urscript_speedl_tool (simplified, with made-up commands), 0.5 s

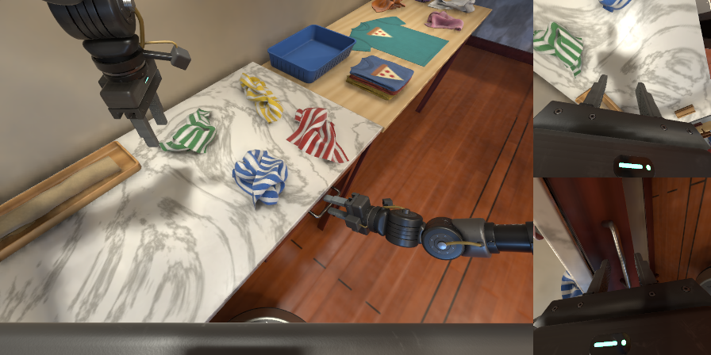R 194 649 362, -64 50 58, 37 87 -34, 42. L -214 330 351, 0 100 0, -1 0 -100, 51. Base. Head 0 54. Camera 1393, 0 81 58, 100 0 0

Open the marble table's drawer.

right: speedl(in_tool([0.000, -0.001, 0.009, 0.00, 0.01, 0.01]), a=5)
right: rq_move(250)
left: speedl(in_tool([0.000, 0.000, 0.000, 0.00, 0.00, 0.00]), a=5)
left: rq_move(137)
set_base([0.000, 0.000, 0.000])
set_head([0.00, 0.00])
